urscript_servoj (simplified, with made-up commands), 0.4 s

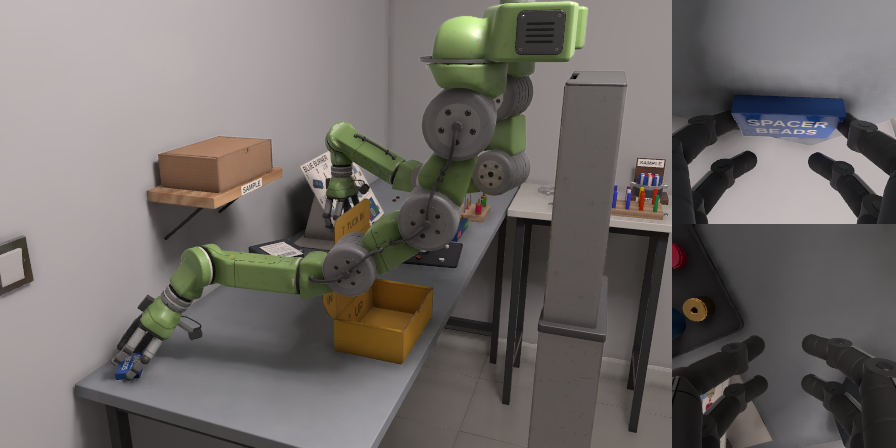R joints 16 -5 67 48 56 -142 -36, 513 -325 977, 0 0 -100, 25 97 0, 28, tips 19 -22 146, 18 22 146, -18 22 147, -18 -22 147. L joints 8 15 26 49 -4 -62 -42, 708 351 887, 57 36 -74, -53 85 0, 73, tips 18 47 147, 18 -42 146, -18 -30 145, -18 29 145. Torso joints 787. Base. Camera -124 1180 1525, 38 -87 -31, -92 -40 -2
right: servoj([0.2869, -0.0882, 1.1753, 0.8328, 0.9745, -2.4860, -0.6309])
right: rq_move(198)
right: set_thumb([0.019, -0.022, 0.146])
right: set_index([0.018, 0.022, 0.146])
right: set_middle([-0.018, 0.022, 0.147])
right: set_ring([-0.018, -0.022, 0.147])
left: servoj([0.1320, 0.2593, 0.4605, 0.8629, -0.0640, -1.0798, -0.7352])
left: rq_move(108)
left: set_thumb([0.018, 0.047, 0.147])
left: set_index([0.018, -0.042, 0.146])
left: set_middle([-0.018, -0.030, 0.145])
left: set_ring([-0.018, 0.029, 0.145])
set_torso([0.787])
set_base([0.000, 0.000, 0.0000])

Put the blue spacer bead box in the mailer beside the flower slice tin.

right: servoj([0.2873, -0.0899, 1.1765, 0.8339, 0.9751, -2.4865, -0.6309])
right: rq_move(197)
right: set_thumb([0.019, -0.022, 0.147])
right: set_index([0.018, 0.022, 0.147])
right: set_middle([-0.018, 0.022, 0.146])
right: set_ring([-0.018, -0.022, 0.146])
left: servoj([0.1270, 0.2088, 0.5237, 0.9193, -0.0257, -1.1604, -0.7328])
left: rq_move(136)
left: set_thumb([0.018, 0.043, 0.147])
left: set_index([0.018, -0.037, 0.146])
left: set_middle([-0.018, -0.035, 0.146])
left: set_ring([-0.018, 0.033, 0.146])
set_base([0.000, 0.000, 0.0001])
